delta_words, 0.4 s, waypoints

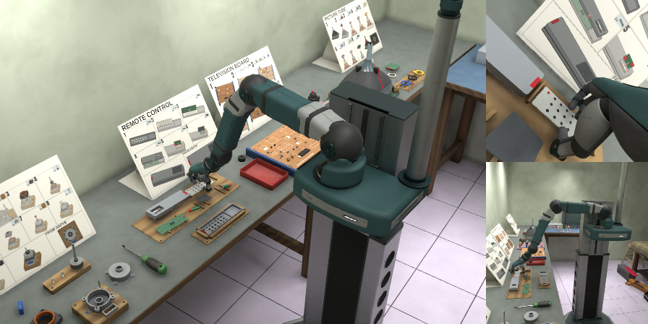R -155 1376 1804, 4 100 6, -73 -2 68, 22, tips 16 21 106, 17 72 107, 6 44 72. Base. Camera 1369, 0 57 82, 100 -1 0

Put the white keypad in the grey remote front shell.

R up 18 close 15t501503499i501496499m500500496 B500500499
